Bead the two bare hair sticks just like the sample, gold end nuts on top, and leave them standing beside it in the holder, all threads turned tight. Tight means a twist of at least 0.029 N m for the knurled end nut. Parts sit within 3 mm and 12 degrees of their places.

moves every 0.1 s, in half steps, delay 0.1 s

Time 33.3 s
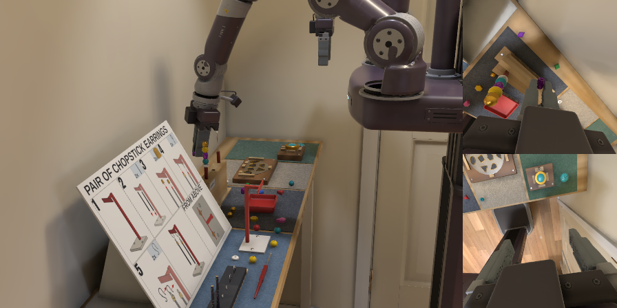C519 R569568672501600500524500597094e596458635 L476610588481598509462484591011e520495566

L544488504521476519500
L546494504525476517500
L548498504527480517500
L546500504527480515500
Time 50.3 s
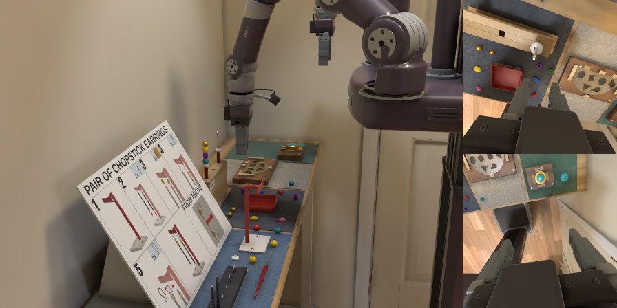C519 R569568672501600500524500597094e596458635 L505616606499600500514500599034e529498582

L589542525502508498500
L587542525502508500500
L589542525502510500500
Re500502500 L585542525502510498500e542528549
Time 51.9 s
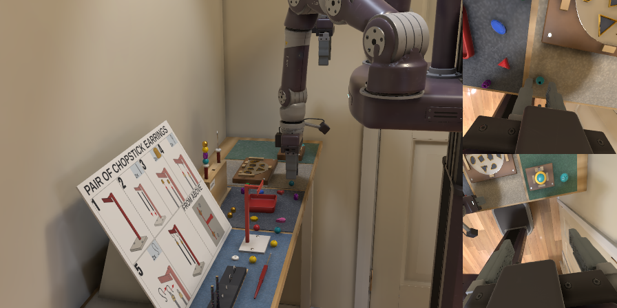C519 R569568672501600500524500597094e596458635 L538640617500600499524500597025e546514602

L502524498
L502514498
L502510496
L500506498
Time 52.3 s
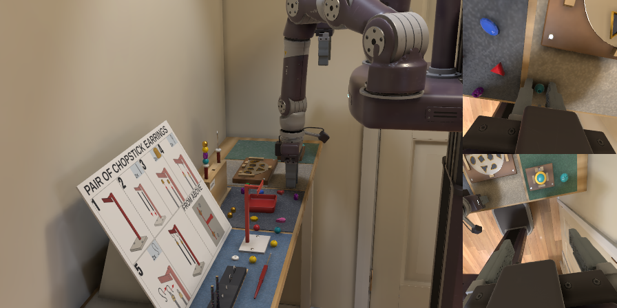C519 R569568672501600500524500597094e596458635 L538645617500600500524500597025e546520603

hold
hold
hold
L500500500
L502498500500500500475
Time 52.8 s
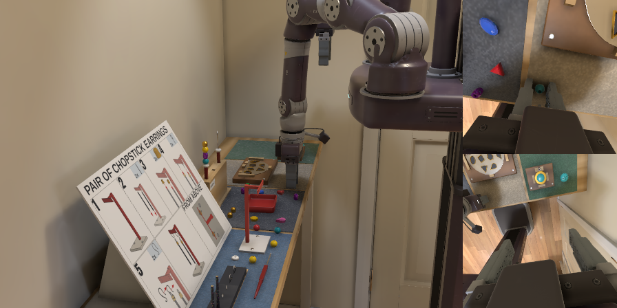C519 R569568672501600500524500597094e596458635 L538645617500600500524500597025e546521603

hold
hold
hold
L502492498
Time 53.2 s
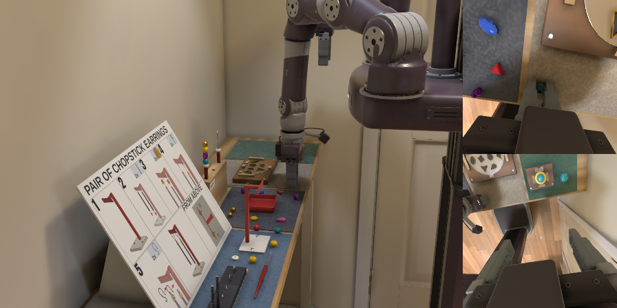C519 R569568672501600500524500597094e596458635 L538645618500600500524500597014e546521603

L500468498
L494442496
L478428493
L460422487
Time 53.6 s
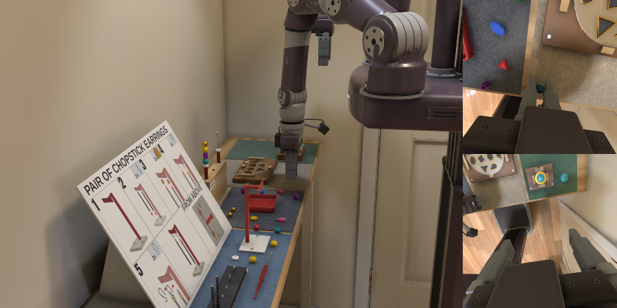C519 R569568672501600500524500597094e596458635 L537636617500600500524500597014e546515602

L443424482
L435428478
L431430480
L431432480
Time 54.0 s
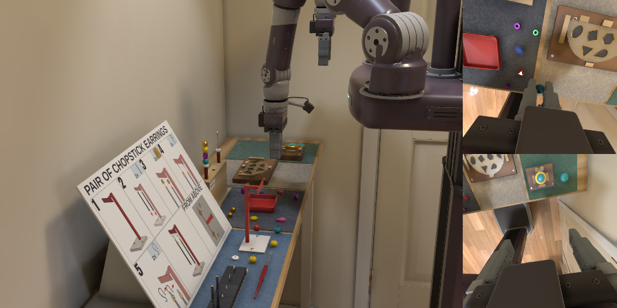C519 R569568672501600500524500597094e596458635 L524620614500600501524499597014e541501593

L431432478
L431432478
L429434478
L425438477
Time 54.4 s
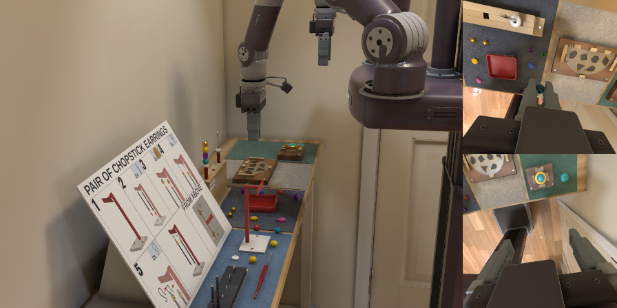C519 R569568672501600500524500597094e596458635 L509606610500600500524500597014e536492583

L421444475
L421452475500500500500
L431468478
L445482482
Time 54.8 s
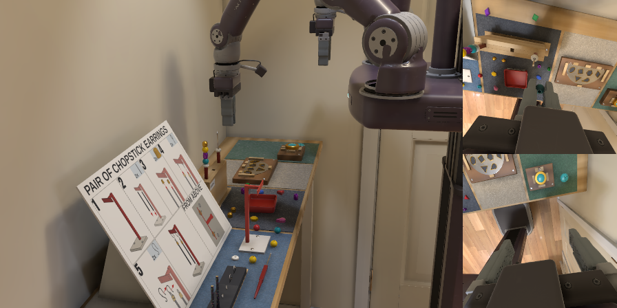C519 R569568672501600500524500597094e596458635 L493595605501600501524499597014e531488575

L470492489
hold
hold
hold
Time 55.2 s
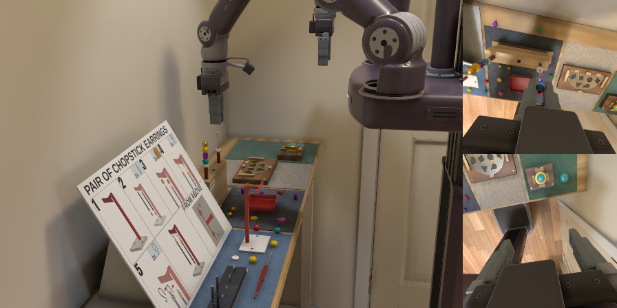C519 R569568672501600500524500597094e596458635 L487593603501600500524500597014e528490573

L504514498
L504526498500502502500
L502526498
L502520498
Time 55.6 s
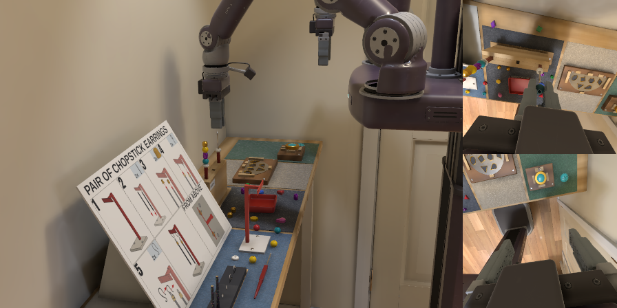C519 R569568672501600500524500597094e596458635 L487597603500600500525500597014e527491574

L502518498
L502522498
L504534498
L504542498
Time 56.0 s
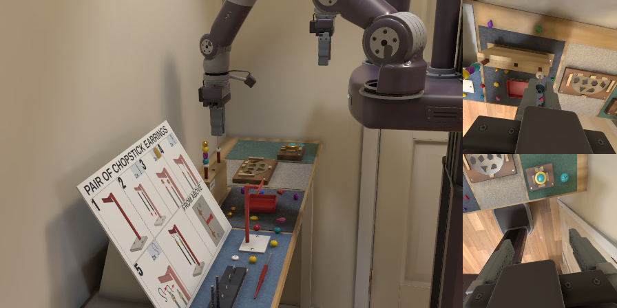C519 R569568672501600500524500597094e596458635 L487602603500600500525500597014e526494575

L502542498
L502538498
L502522498
hold
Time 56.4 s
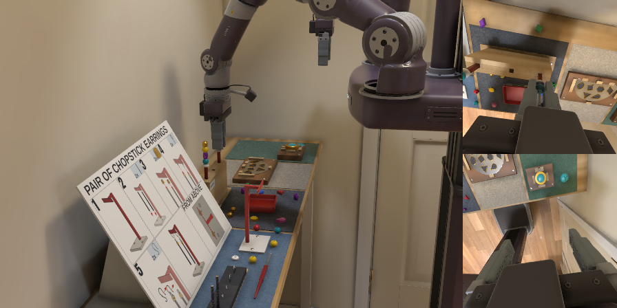C519 R569568672501600500524500597094e596458635 L487612603500600500525500597014e523501577

hold
hold
L502498498
L502498498500500500512
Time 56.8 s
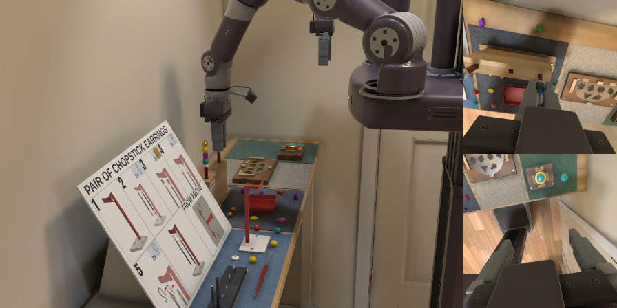C519 R569568672501600500524500597094e596458635 L488612603500600500525500597014e523501577

hold
hold
hold
L506496496
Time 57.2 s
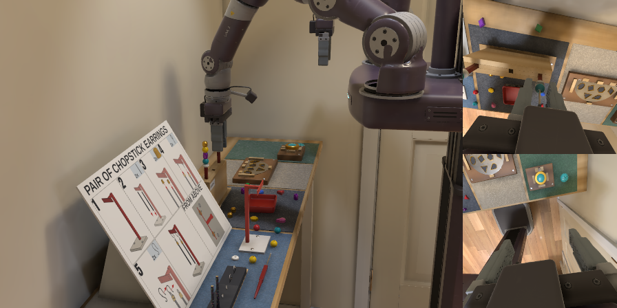C519 R569568672501600500524500597094e596458635 L488612603500600500525500597026e523501577

L526482491
L552472486500500500508
L575494481
L587526479
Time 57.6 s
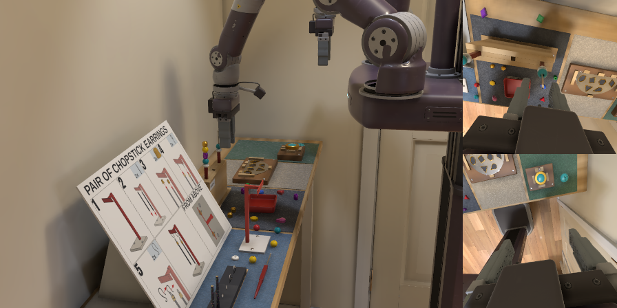C519 R569568672501600500524500597094e596458635 L495608602499600500525500597034e526496577

L589544479
L587548479
L587550479
L587550479
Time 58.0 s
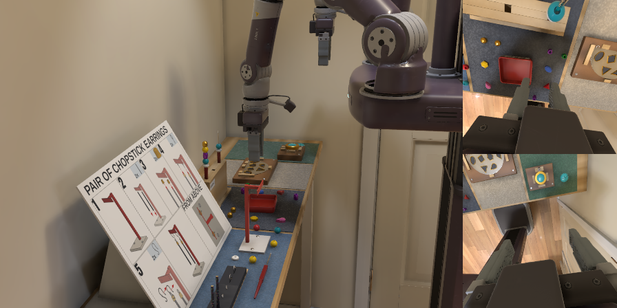C519 R569568672501600500524500597094e596458635 L514619598499600500525500597034e531496581

Re500502500 L587550479e515532541
L583548479
L571542481
L554532486
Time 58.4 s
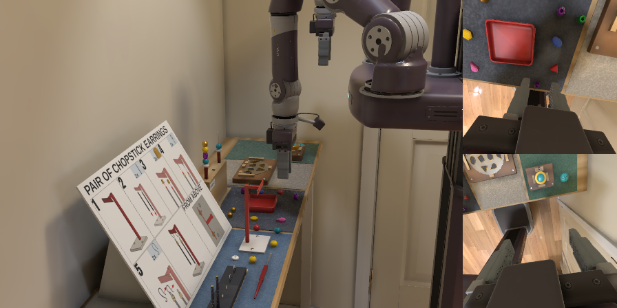C519 R569568672501600500524500597094e596459635 L532630594500600500525500597034e535503589

L530516491
hold
hold
hold
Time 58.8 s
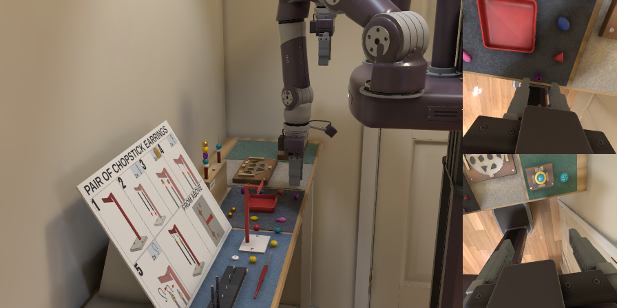C519 R569568672501600500524500597094e596459635 L538633593500600500525500597034e538507593

hold
L502520496500498500488
L504542496
L504544496
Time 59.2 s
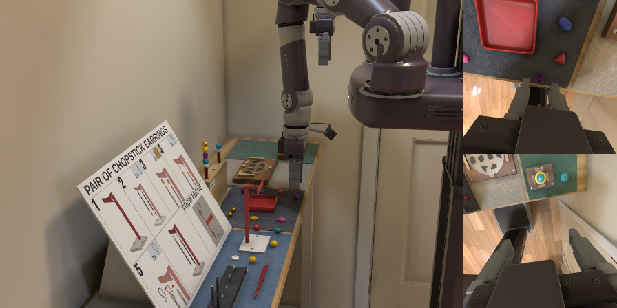C519 R569568672501600500524500597094e596459635 L538636592500600500524500597022e538509593

L502534496
L502526496
L502520498
L502512498
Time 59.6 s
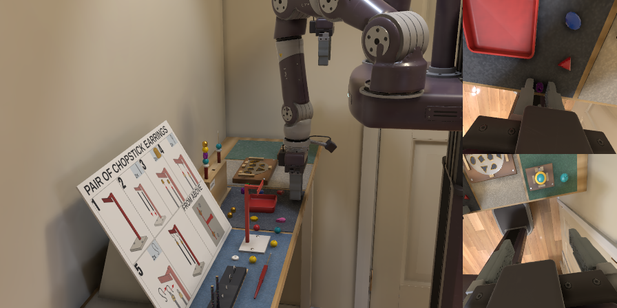C519 R569568672501600500524500597094e596459635 L538644592500600500524500597022e536517595

L502506498
L500502498
hold
hold
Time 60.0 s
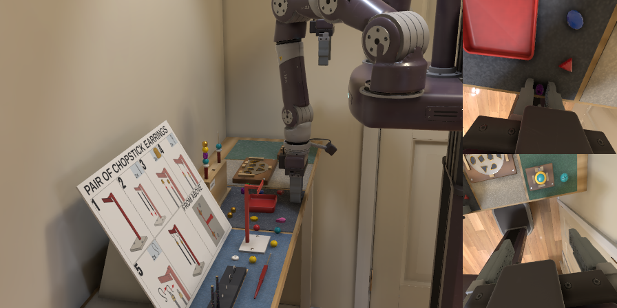C519 R569568672501600500524500597094e596459635 L538645592500600500524500597022e536519595

hold
L500498498
L500496498500500500477
hold
hold
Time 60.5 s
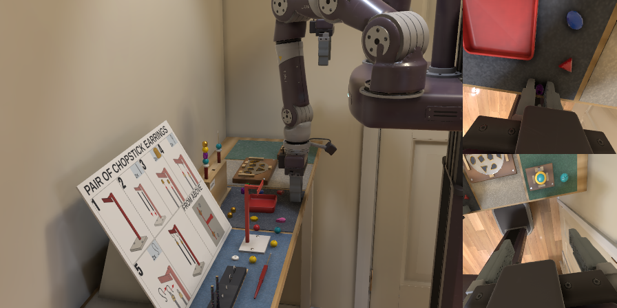C519 R569568672501600500524500597094e596459635 L538645592500600500524500597011e536519595

L502500498
L502484498
L500456500
L488434502
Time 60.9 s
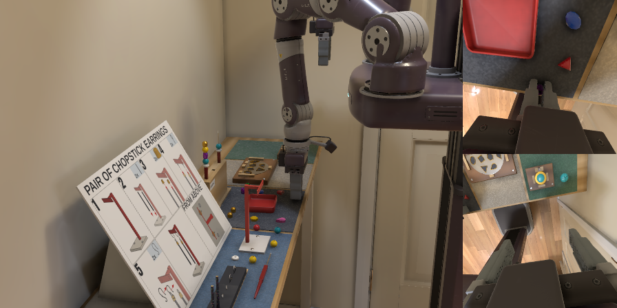C519 R569568672501600500524500597094e596459635 L538642592500600500524500597011e536518595

L468424505
L448422508
L436426512
L432430514
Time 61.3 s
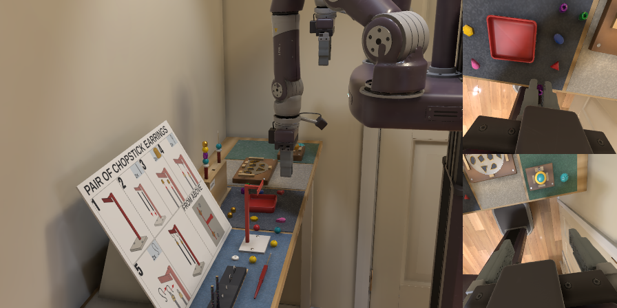C519 R569568672501600500524500597094e596459635 L530626594500600500524500597011e536502589

L432432514
L430432514
L430432514
L430434512
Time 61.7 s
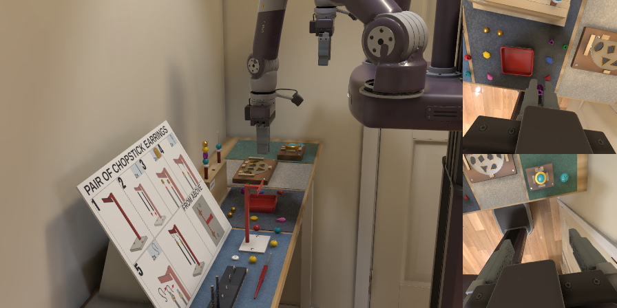C519 R569568672501600500524500597094e596459635 L515611597500600500524500597011e534491580

L426436515
L424442515
L421448517
L426460515
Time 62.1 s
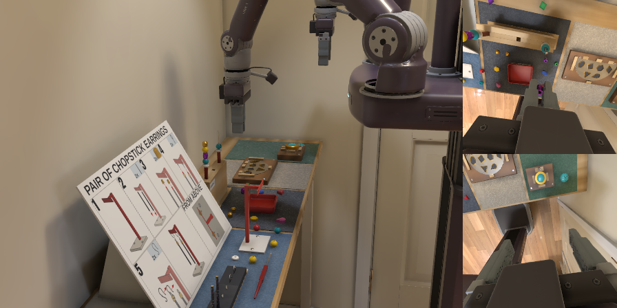C519 R569568672501600500524500597094e596459635 L499598601500600500524500597011e532486575

L438476512
L458488507
hold
hold
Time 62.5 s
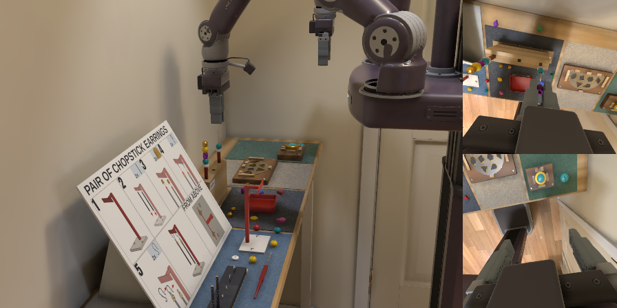C519 R569568672501600500524500597094e596459635 L487593603500600499524500597011e528489574

hold
L502498498
L502508500
L502522500502500500500
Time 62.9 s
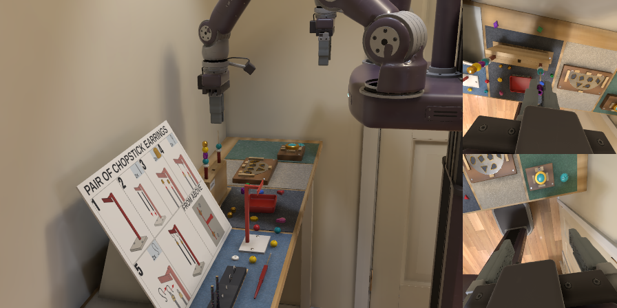C519 R569568672501600500524500597094e596459635 L487593603500600500524500597011e528489573

L504528500
L504522498
L502522498
L502526496
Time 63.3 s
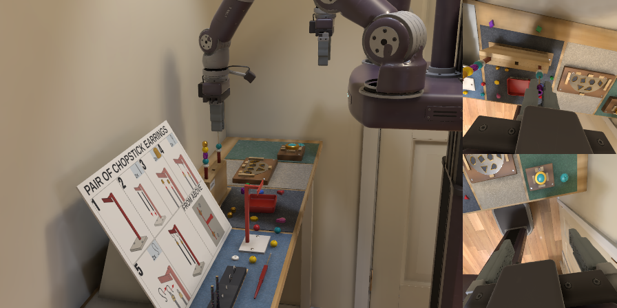C519 R569568672501600500524500597094e596459635 L487599604500600500524500597011e526492575

L502534498
L502540498
L502532498
L502514498
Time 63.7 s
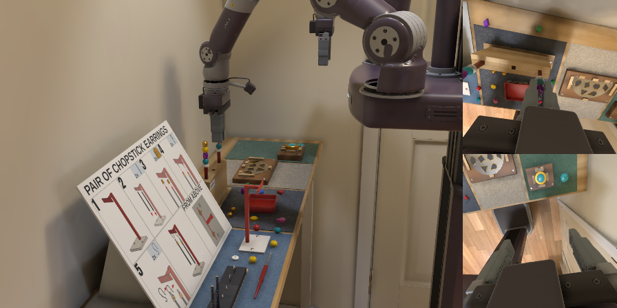C519 R569568672501600500524500597094e596459635 L487607603500600500524500597011e524498576

hold
hold
hold
hold
L502500498500498500512
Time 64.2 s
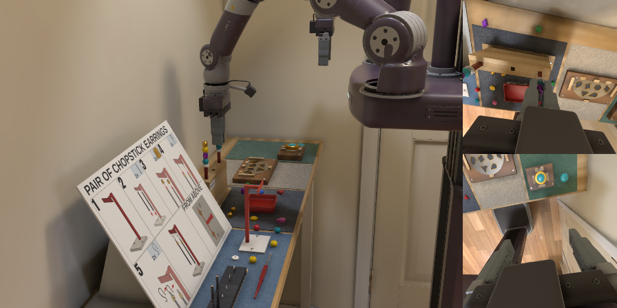C519 R569568672501600500524500597094e596459635 L487608604500600500524500597011e524499577

hold
hold
hold
L514488494
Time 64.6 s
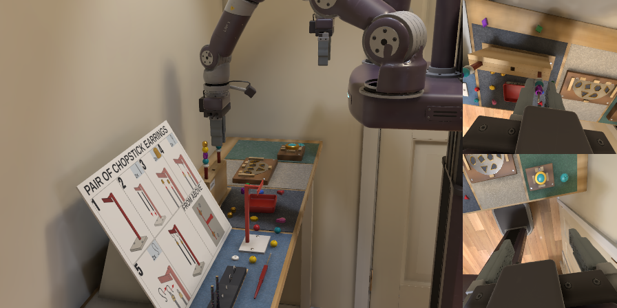C519 R569568672501600500524500597094e596459635 L487608604500600500524500597023e524499577

L538472487
L553474470
L558496442500500502500
L555516424
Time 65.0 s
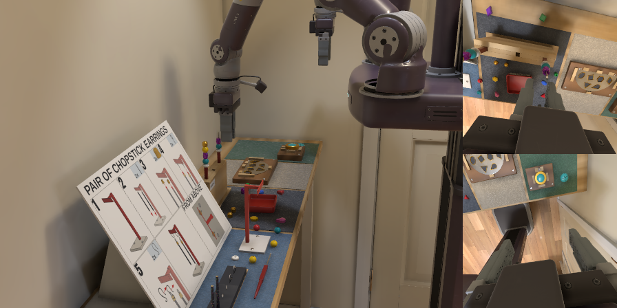C519 R569568672501600500524500597094e596459635 L495604599499600501524500597023e527492575

L551526416500502502500
L547530416500502504500
L545530414500500504500
L541528416
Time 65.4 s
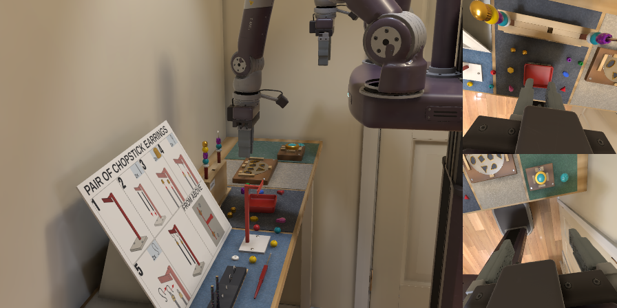C519 R569568672501600500524500597094e596459635 L506611581496600501524500597023e528488569

Re500498500 L533526427500500502500e497514460
L530524431500500504500
L531526425500500504500
L535528415500500504500
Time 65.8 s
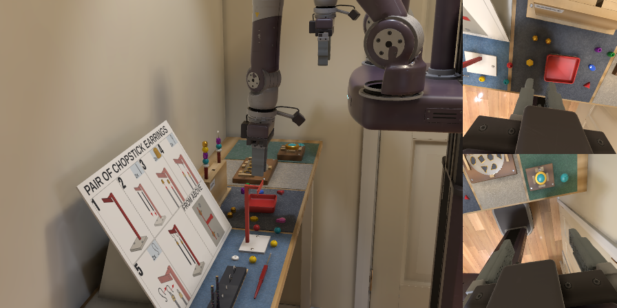C519 R569568672501600500524500597094e596458635 L512617567494600502524500597023e528492560

L537530411500500504500
L537530411500500504511
L537530413500502504500
L535528413500502506500
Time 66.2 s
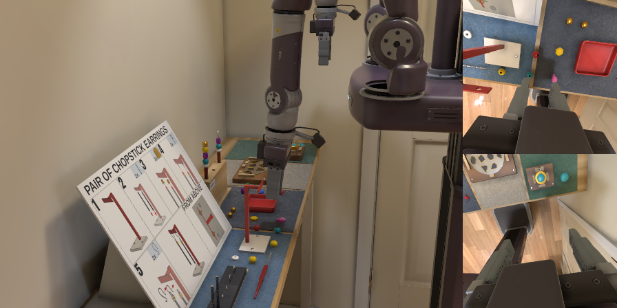C519 R569568672501600500524500597094e596458635 L520624548491600504525499597034e538499544

Re500498500 L529526417500500508500e532526437
L521524423498498508500e508524440
L504520436498498508500e492520446
L472514453500498512500e477516459
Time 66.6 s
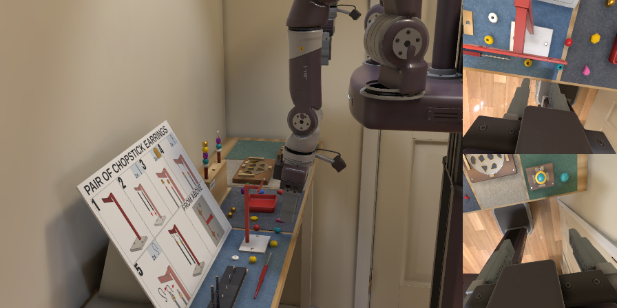C519 R569568672501600500524500597094e596458635 L527631529485599506525498597034e542505529

L461508471500498510500e475512475
Re504504496 L476502487e488506492
Le496502502
L500498500
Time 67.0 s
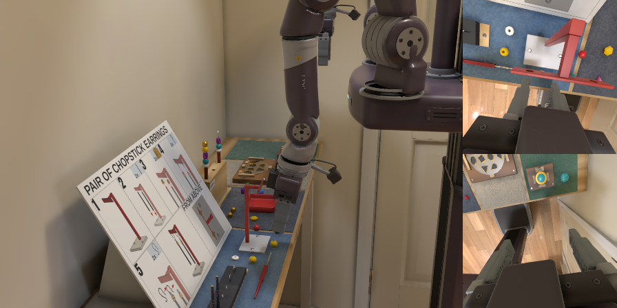C519 R569568672501600500524500597094e596458635 L521633524480598506524499597034e537507522

hold
hold
hold
hold
L500500500
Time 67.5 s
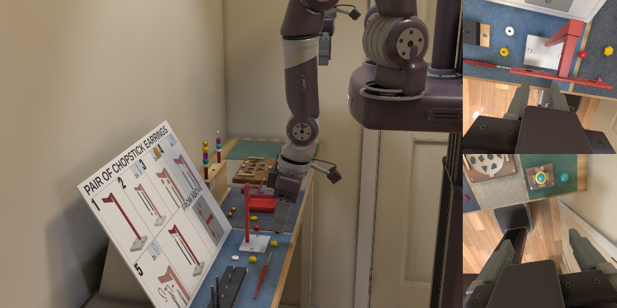C519 R569568672501600500524500597094e596458635 L521632524480598506524499597034e537507522

hold
L500498500
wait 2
L500522504498500500491
Re500498500 L500542506e480542507
Re500498500 L500544506498500502500e470544501
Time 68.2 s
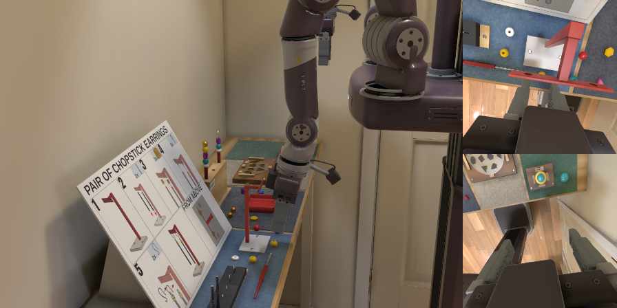C519 R569568672501600500524500597094e596458635 L521634524480598505524499597024e537509523

Re500498500 L500536502e474536499
L500526500e480528499
Re500500500 L504518500e486520498
L502512500e486514498
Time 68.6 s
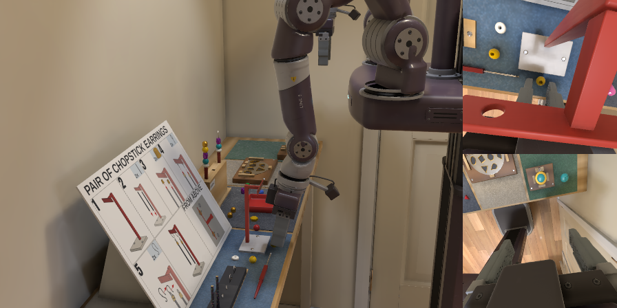C519 R569568672501600500524500597094e596458635 L520642525480598505525500597025e531518522

L502508500
hold
hold
hold
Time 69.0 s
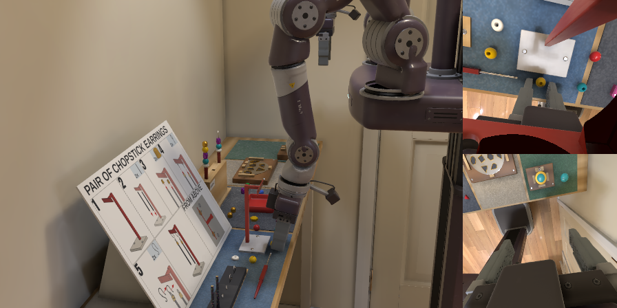C519 R569568672501600500524500597094e596458635 L521645525479598505524500597025e529520522

L500502500
L500504500
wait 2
L500502500
L500498500500500500475
